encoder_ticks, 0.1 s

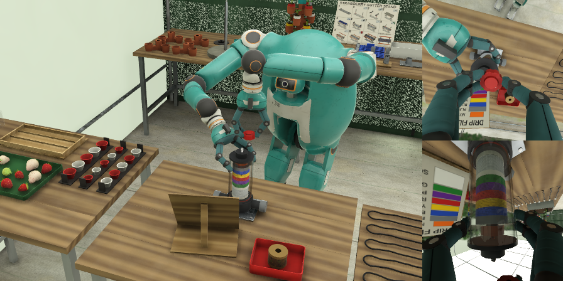R joints 70 33 -48 81 87 -46 -118, 587 81 178, 27 81 -52, -95 31 -1, 72, tips 0 -46 146, 12 43 147, -12 43 147. L joints 110 40 -75 62 -78 99 164, 566 98 289, -1 0 -100, -46 89 0, 29, tips 0 23 145, 12 -22 146, -12 -24 146. Torso joints 473. Base. Camera 1661 782 975, -69 -53 -49, -61 79 1
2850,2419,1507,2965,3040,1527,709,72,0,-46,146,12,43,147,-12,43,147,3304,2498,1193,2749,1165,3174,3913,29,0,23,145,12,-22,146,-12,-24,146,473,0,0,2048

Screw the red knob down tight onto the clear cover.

2850,2418,1507,2964,3040,1527,709,57,0,-20,142,12,23,144,-12,23,144,3313,2444,1185,2647,1153,3172,3892,14,0,0,136,12,-5,141,-12,-6,140,473,0,0,2048
